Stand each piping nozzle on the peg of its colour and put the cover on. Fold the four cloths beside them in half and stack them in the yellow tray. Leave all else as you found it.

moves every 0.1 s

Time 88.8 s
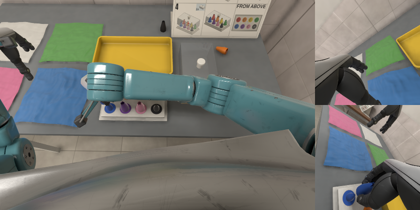C566 R449609305501600501431500573023t515525624i521564626m504562625e536582296 L398588326500600500533500406096t515512623i521394624m504394625e406593255 E491566

R500528500e508499504
R501520501i499493498e506503499
R501511500t501506499i499495499m500498499
hold
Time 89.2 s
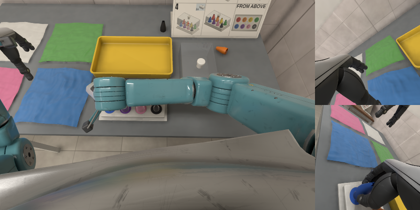C566 R449618305500600500431500573023t515525624i521564626m505562625e538582296 L398588326500600500533500406096t515512623i521394624m504394625e406593255 E491566

hold
hold
R500502500
R500504500
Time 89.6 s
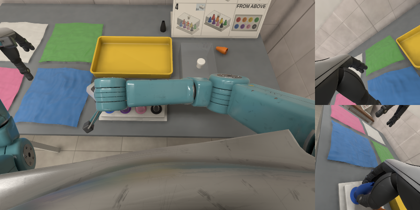C566 R449618305500600500431500573023t515525624i521564626m504562625e538582296 L398588326500600500533500406096t515512623i521394624m504394625e406593255 E491566

R500505501
R500506501
R501506500
R501506500
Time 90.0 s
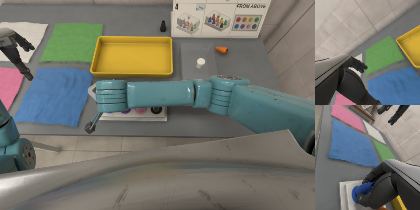C566 R449621305500600500431500572023t515525624i521564626m504562625e539583295 L398588326500600500533500406096t515512623i521394624m504394625e406593255 E491566

R500506500500499500500
R499506500
R500506500
R500505500
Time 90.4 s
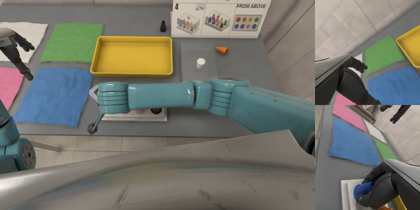C566 R449623305500600500430500572023t515525624i521564626m504562625e539584295 L398588326500600500533500406096t515512623i521394624m504394625e406593255 E491566

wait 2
Rt500506499i500496499
Rt500503500i500498500m500499500
Rt500499500i500501500m500501500
Rt500499500
Rt500498500i500502500m500502500
Rt500498500i500503500m500503500
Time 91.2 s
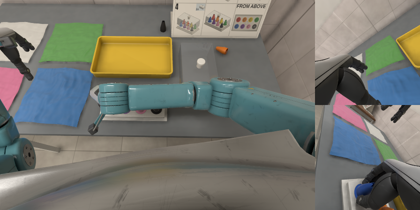C566 R449624305500600500430500572027t515522625i521565626m504564625e540584295 L398588326500600500533500406096t515512623i521394624m504394625e406593255 E491566

Rt500496500i500505500m500505500
Rt500491500i500512499m500512500
Rm500512500
Rt501496500
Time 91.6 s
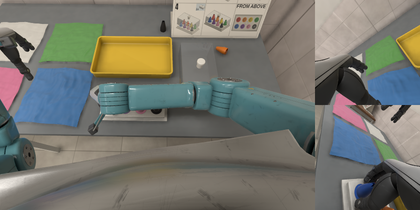C566 R449624305500600500430500572046t514515625i521576625m504576625e540584295 L398588326500600500533500406096t515512623i521394624m504394625e406593255 E491566

Rt501500500
hold
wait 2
R500489500m500501500
R500476500
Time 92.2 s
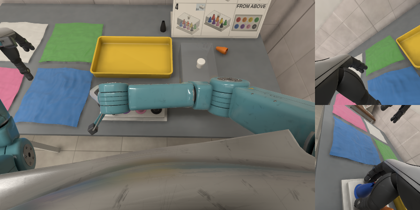C566 R449622305500600500431500572047t515515625i521578625m504578625e539583295 L398588326500600500533500406096t515512623i521394624m504394625e406593255 E491566

R501464501
R505459502e497485513
R519465509500502500500e510487514
R533478516500505500500e526493512
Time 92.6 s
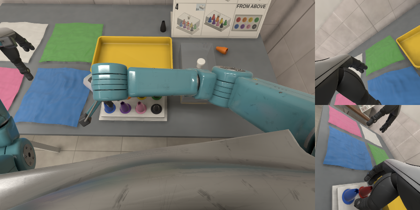C566 R453607307500600500431499573048t515515625i521578625m504578625e540578300 L398588326500600500533500406096t515512623i521394624m504394625e406593255 E491566

R542487519499506500500
R544491520499505500500
R544493520500505499500
R543494520500505499500
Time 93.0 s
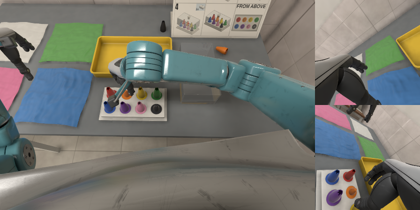C566 R471602315499600500437500578048t515515625i521578625m504578625e556578302 L398588326500600500533500406096t515512623i521394624m504394625e406593255 E491566

R543493521500506500500
R543494521500506500500e540491499
R541495521500508499500
R538496521500510498500
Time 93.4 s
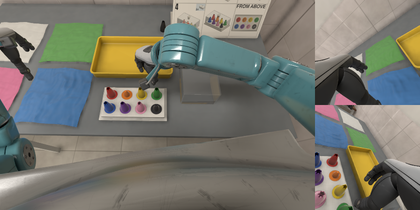C566 R489600324499600500445500584048t515515625i521578625m504578625e573575302 L398588326500600500533500406096t515512623i521394624m504394625e406593255 E491566

R536497521500513497500
R535498522500515497500
R535499523500516497500
R535499523500517497500
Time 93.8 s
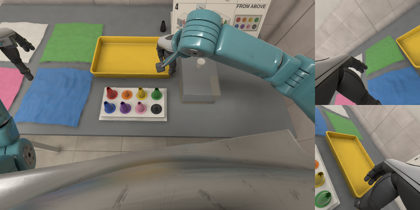C566 R503599332503600500461501592048t515515625i521578625m504578625e581572300 L398588326500600500533500406096t515512623i521394624m504394625e406593255 E491566

R535498524501517497500
R535498524501516497500
R535499524500516497500e514491499
R536499524500517497500
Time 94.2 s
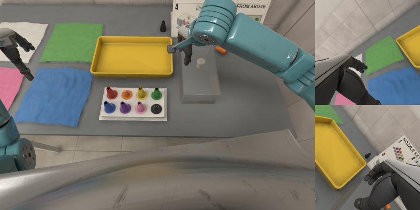C566 R520598344507600499487502599048t515515625i521578625m504578625e587570299 L398588326500600500533500406096t515512623i521394624m504394625e406593255 E491566

R536499524501517497500
R535498524501516497500
R535498524501516497500
R535499523500517497500
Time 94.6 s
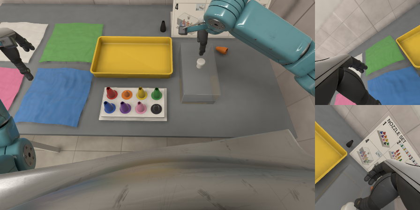C566 R534597353510599497509502600048t515515625i521578625m504578625e591567299 L398588326500600500533500406096t515512623i521394624m504394625e406593255 E491566

R534499523500517497500
R532500522500516497500
R531502522500515496500
R531505523499515495500e496493507
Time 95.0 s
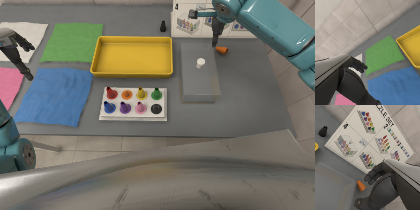C566 R550597363514599494536501593048t515515625i521578625m504578625e591565300 L398588326500600500533500406096t515512623i521394624m504394625e406593255 E491566

R530509523497515493500
R529511523496514493500
R527513522496514492500
R526514520497514492500
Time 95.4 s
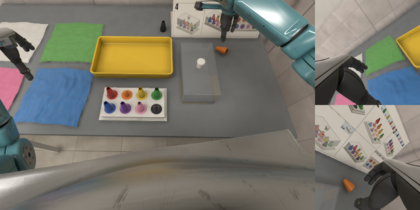C566 R563602373521596484555501583048t515515625i521578625m504578625e586563304 L398588326500600500533500406096t515512623i521394624m504394625e406593255 E491566

R522520517497512494500
R517526514498508496500
R509532508499504497500
R503534503
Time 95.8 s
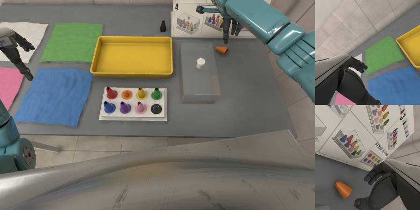C566 R570612378525594477566500575048t515515625i521578625m504579625e578564307 L398588326500600500533500406096t515512623i521394624m504394625e406593255 E491566

R500529500
R500520500
R499510500
R499504500
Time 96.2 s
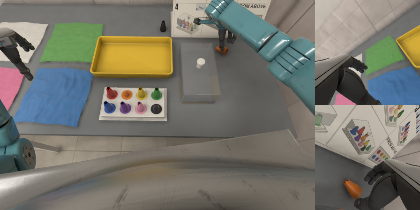C566 R570621378526594477566500575048t515515625i521578625m504579625e576567306 L398588326500600500533500406096t515512623i521394624m504394625e406593255 E491566

hold
hold
hold
R500501500
R500503500
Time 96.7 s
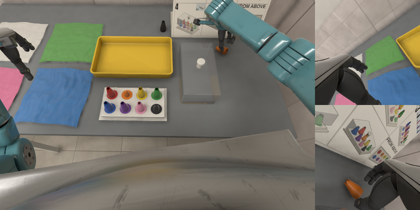C566 R570622378526594478566500575048t515515625i521578625m504579625e576567306 L398588326500600500533500406096t515512623i521394624m504394625e406593255 E491566

R500505500
R501506500
R501506500
R500506500
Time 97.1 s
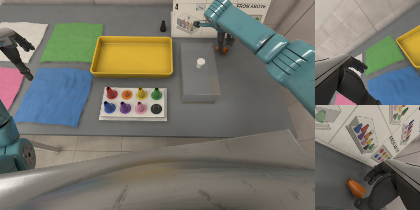C566 R570624378526594478566500575048t515515625i521578625m504579625e575568306 L398588326500600500533500406096t515512623i521394624m504394625e406593255 E491566

R500506500
R500506500
R500506500
R500506500
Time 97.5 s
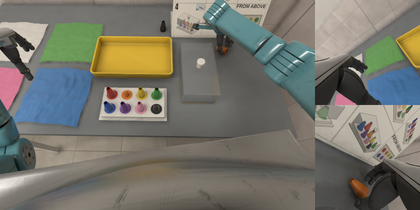C566 R570626378526594478566500575048t515515625i521578625m504579625e574568306 L398588326500600500533500406096t515512623i521394624m504394625e406593255 E491566

R500506500
R500506500
R500504500
hold
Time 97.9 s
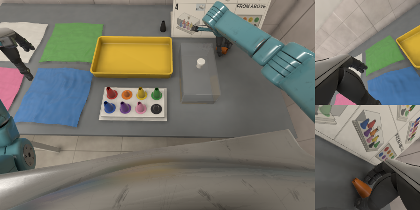C566 R570629378526594478566500575048t515515625i521578625m504579625e573569306 L398588326500600500533500406096t515512623i521394624m504394625e406593255 E491566

hold
Rt500502500i500499500m500499500
Rt500506500i500495500m500495500
hold
Rt500505500i500495500m500495500
Rt500505500i500496500m500495500
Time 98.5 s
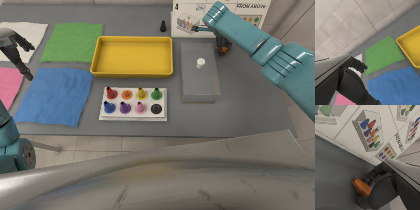C566 R570629379526594478566500575036t516521625i521572625m504573625e573569306 L398588326500600500533500406096t515512623i521394624m504394625e406593255 E491566

Rt500505500i500496500m500495500
Rt500505500i500496500m500495500
Rt500505500i500496500m500495500
Rt499505500i500496500m500495500
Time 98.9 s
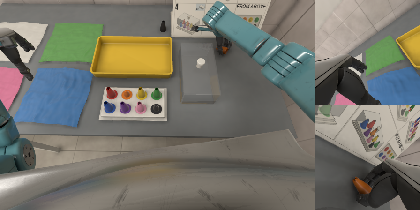C566 R570629379526594478566500575027t516526625i521568625m504568626e574569306 L398588326500600500533500406096t515512623i521394624m504394625e406593255 E491566

Rt499500500i500496500m500500499
Rt500503499i500499500m500499499
Rt500507498i500498499m500498499
Rt501512497i500496499m500496499
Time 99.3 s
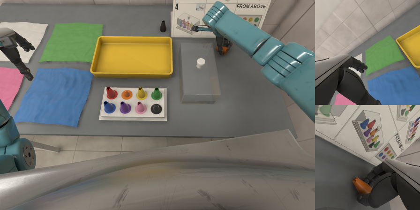C566 R570629379526594478566500575026t515526625i521567625m504568625e574569306 L398588326500600500533500406096t515512623i521394624m504394625e406593255 E491566

hold
Ri500495499
Rt500509498i500494498m500495499
hold
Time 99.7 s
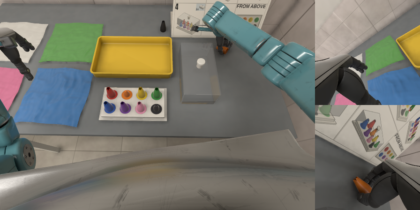C566 R570629379526594478566500575024t516528624i521567625m504567625e574569306 L398588326500600500533500406096t515512623i521394624m504394625e406593255 E491566

hold
R501492499
R503485498500500501500e513494500
R506483494502499504500e524495494
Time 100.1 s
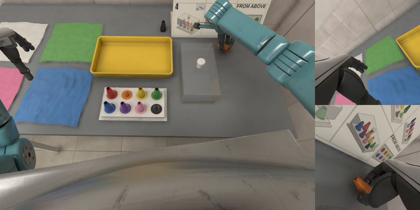C566 R571624378525594478566500575024t516528624i521566625m504567626e576568305 L398588326500600500533500406096t515512623i521394624m504394625e406593255 E491566

R508486490504498507500e532499487
R509491487507497510500
R509495486509497512500
R509497485510496513500
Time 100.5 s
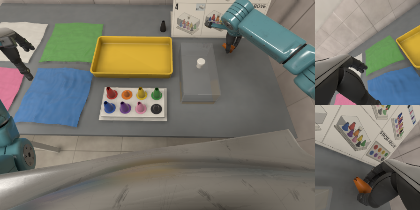C566 R574621373511599490562501578024t516528624i521566625m504567626e591568297 L398588326500600500533500406096t515512623i521394624m504394625e406593255 E491566

R509498484509496514500
R510499484509496514500
R510499484510496514500
R510499484510496514500
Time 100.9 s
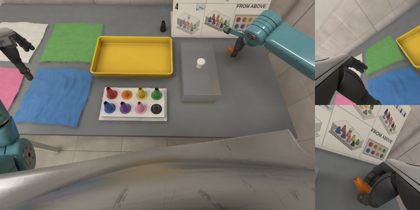C566 R578621367491599505557501582024t516528624i521566625m504567626e607567284 L398588326500600500533500406096t515512623i521394624m504394625e406593255 E491566

R509499484509496514500
R509500485509496514500
R508501485510496514500
R508501486510496514500
